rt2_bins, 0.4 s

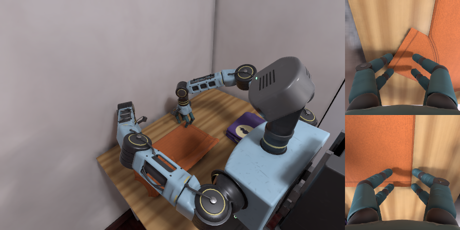R 562 -103 27, -2 0 -100, 100 5 -2, 39, tips 19 -28 131, 19 27 131, -19 27 131, -19 -27 131. L 621 190 26, -2 0 -100, -100 -5 2, 38, tips 19 27 131, 19 -27 131, -19 -27 131, -19 27 131. Base. Camera -58 407 737, 64 -44 -63, -62 -78 -9

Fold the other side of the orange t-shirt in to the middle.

0 128 128 125 128 128 128 166 128 128 128 128 128 128 128 128 128 128 128 128 128 128 125 128 128 128 167 128 128 128 128 128 128 128 128 128 128 128 128 128 128 128
